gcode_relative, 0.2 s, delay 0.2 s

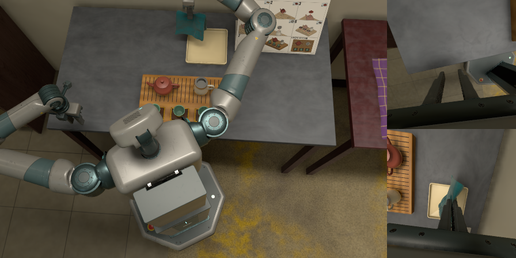R 609 -401 1027, -1 1 -100, 87 -49 -1, 4. L 405 249 922, 0 0 -100, -56 -83 0, 36. Base. Camera -271 -26 2264, 30 -12 -95, -43 -90 -2

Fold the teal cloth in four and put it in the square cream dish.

T1 G91 G1 X3.7 Y-25.4 Z-21.9 A0.0 B0.0 C0.0 S0.0
